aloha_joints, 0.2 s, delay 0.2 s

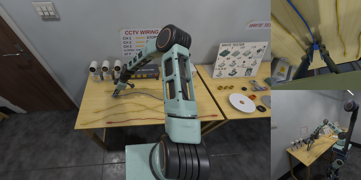R joints 8 60 32 97 -4 24 -78, 524 255 24, 0 43 -90, -100 0 0, 20. Torso joints 409. Base. Camera -5 129 738, 62 -4 -78, -7 -100 0
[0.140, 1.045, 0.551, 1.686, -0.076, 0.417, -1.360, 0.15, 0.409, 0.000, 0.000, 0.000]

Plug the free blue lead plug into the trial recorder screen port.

[0.144, 1.005, 0.553, 1.717, -0.060, 0.405, -1.329, 0.00, 0.409, 0.000, 0.000, 0.000]
